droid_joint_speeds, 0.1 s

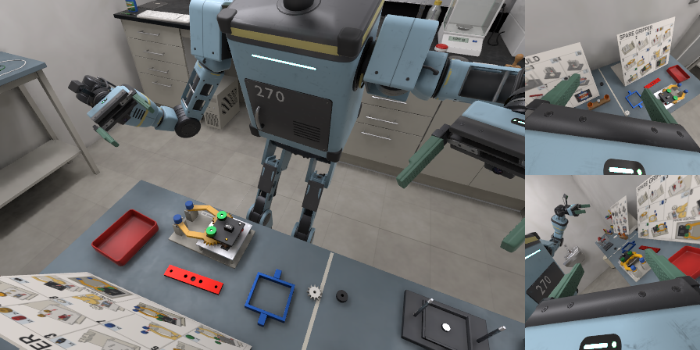R joints 30 22 30 114 -70 98 -23, 401 -288 230, 25 97 -7, 88 -26 -40, 110. L joints 53 92 -7 122 -83 54 1, 470 372 380, 77 -37 -53, -50 -85 -14, 110. Torso joints 466. Base. Camera 750 276 618, -63 -34 -70, -48 88 1

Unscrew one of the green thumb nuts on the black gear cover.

[-0.13, -0.06, -0.02, -0.10, -0.07, 0.04, -0.14, 0.00, -0.06, -0.65, -0.35, -0.28, -0.18, 0.23, -0.65, 0.00, 0.038, 0.000, 0.000, 0.00]
